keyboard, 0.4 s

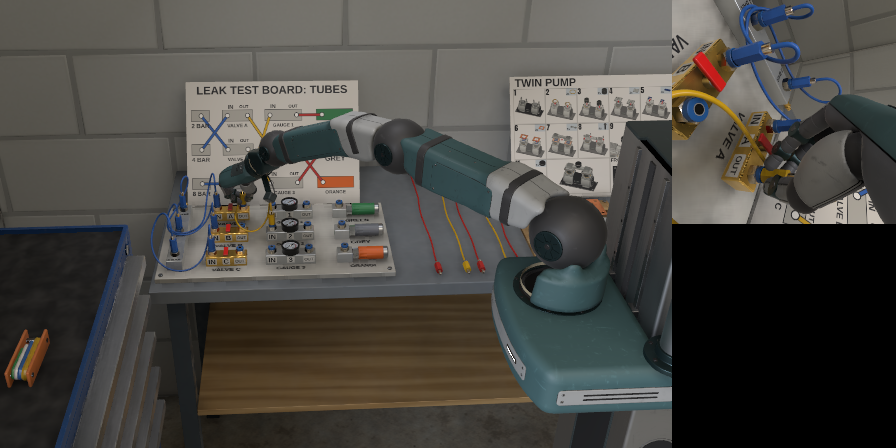R -214 929 1654, 9 85 51, -98 -1 19, 4, tips 13 36 124, 23 53 124, 5 56 125. Base. Camera 1797, 0 52 86, 100 0 0

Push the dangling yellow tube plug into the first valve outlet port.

> a3 r12 w1 i1 j1 x4
